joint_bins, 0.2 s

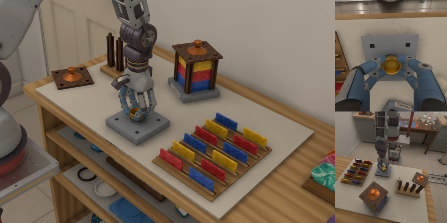R joints 2 38 124 1 18 -92, 653 -12 928, 0 1 -100, 1 100 1, 22, tips 19 -18 146, 18 21 146, -18 21 146, -18 -19 146. Torso joints 534. Camera -44 -733 1624, 62 54 -57, 68 -73 5

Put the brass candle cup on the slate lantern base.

129 129 127 128 128 127 16 128 128 128 128 128 128 128 128 128 128 128 129 128
